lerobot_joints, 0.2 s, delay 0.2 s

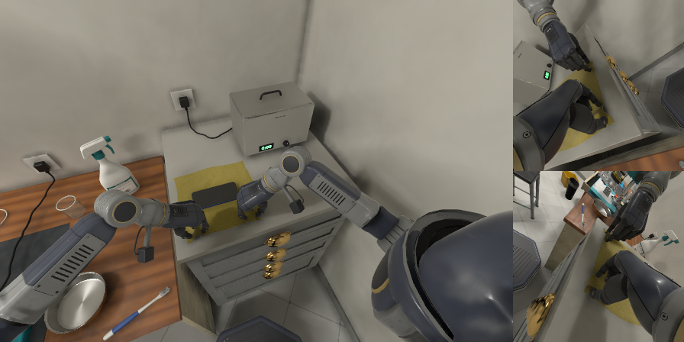R joints 60 44 -82 99 73 -78 -54, 418 -127 911, 5 -1 -100, 10 99 0, 13, tips 14 29 125, 15 69 126, 6 43 74, -10 40 66, -21 39 60. L joints 45 53 -88 97 74 -65 -41, 420 44 911, 5 1 -100, -7 100 0, 13, tips 15 -29 125, 14 -69 127, 6 -44 74, -10 -41 66, -21 -39 60. Torso joints 637. Base. Head -20 49. Camera 105 -27 1495, 62 -22 -75, -34 -94 0
{"right_j1.pos": 59.9, "right_j2.pos": 44.4, "right_j3.pos": -81.7, "right_j4.pos": 99.2, "right_j5.pos": 72.8, "right_j6.pos": -77.7, "right_j7.pos": -54.3, "right_grip.pos": 13, "right_thumb_x.pos": 14.0, "right_thumb_y.pos": 28.7, "right_thumb_z.pos": 124.9, "right_index_x.pos": 14.8, "right_index_y.pos": 69.1, "right_index_z.pos": 125.9, "right_middle_x.pos": 6.2, "right_middle_y.pos": 43.5, "right_middle_z.pos": 74.2, "right_ring_x.pos": -9.6, "right_ring_y.pos": 40.3, "right_ring_z.pos": 66.2, "right_little_x.pos": -20.9, "right_little_y.pos": 38.8, "right_little_z.pos": 60.0, "left_j1.pos": 45.4, "left_j2.pos": 53.1, "left_j3.pos": -88.2, "left_j4.pos": 97.4, "left_j5.pos": 74.4, "left_j6.pos": -64.9, "left_j7.pos": -41.1, "left_grip.pos": 13, "left_thumb_x.pos": 15.2, "left_thumb_y.pos": -28.5, "left_thumb_z.pos": 124.6, "left_index_x.pos": 14.2, "left_index_y.pos": -69.1, "left_index_z.pos": 126.7, "left_middle_x.pos": 6.3, "left_middle_y.pos": -43.6, "left_middle_z.pos": 74.2, "left_ring_x.pos": -9.9, "left_ring_y.pos": -40.7, "left_ring_z.pos": 66.2, "left_little_x.pos": -20.7, "left_little_y.pos": -39.1, "left_little_z.pos": 59.8, "t1.pos": 637.0, "forward.pos": 0.0, "left.pos": 0.0, "turn_left.pos": 0.0, "pan.pos": -20.0, "tilt.pos": 49.0}

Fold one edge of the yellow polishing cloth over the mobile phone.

{"right_j1.pos": 58.2, "right_j2.pos": 44.7, "right_j3.pos": -81.4, "right_j4.pos": 98.5, "right_j5.pos": 72.5, "right_j6.pos": -77.5, "right_j7.pos": -53.8, "right_grip.pos": 0, "right_thumb_x.pos": 15.5, "right_thumb_y.pos": 38.9, "right_thumb_z.pos": 122.7, "right_index_x.pos": 16.4, "right_index_y.pos": 54.9, "right_index_z.pos": 123.3, "right_middle_x.pos": 6.2, "right_middle_y.pos": 43.5, "right_middle_z.pos": 73.3, "right_ring_x.pos": -9.7, "right_ring_y.pos": 39.7, "right_ring_z.pos": 65.8, "right_little_x.pos": -20.7, "right_little_y.pos": 38.8, "right_little_z.pos": 59.1, "left_j1.pos": 44.0, "left_j2.pos": 53.1, "left_j3.pos": -88.1, "left_j4.pos": 96.9, "left_j5.pos": 73.6, "left_j6.pos": -64.8, "left_j7.pos": -40.1, "left_grip.pos": 0, "left_thumb_x.pos": 16.9, "left_thumb_y.pos": -49.3, "left_thumb_z.pos": 118.5, "left_index_x.pos": 18.9, "left_index_y.pos": -42.0, "left_index_z.pos": 118.7, "left_middle_x.pos": 6.3, "left_middle_y.pos": -43.7, "left_middle_z.pos": 71.7, "left_ring_x.pos": -9.9, "left_ring_y.pos": -40.7, "left_ring_z.pos": 63.7, "left_little_x.pos": -20.7, "left_little_y.pos": -39.1, "left_little_z.pos": 57.3, "t1.pos": 636.3, "forward.pos": 0.1, "left.pos": 0.2, "turn_left.pos": 0.0, "pan.pos": -20.0, "tilt.pos": 49.0}
